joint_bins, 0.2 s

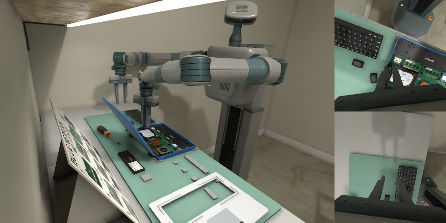R joints 82 64 -79 111 -93 94 -42, 547 -390 103, 0 0 -100, -100 2 0, 38. L joints 93 -1 -103 94 92 -77 123, 514 -128 42, 0 0 -100, -50 87 0, 13. Torso joints 671. Base. Camera 955 699 462, -54 -77 -34, -83 55 6

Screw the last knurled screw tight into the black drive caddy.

128 128 128 128 128 128 128 76 127 128 129 128 128 128 69 1 128 128 128 128
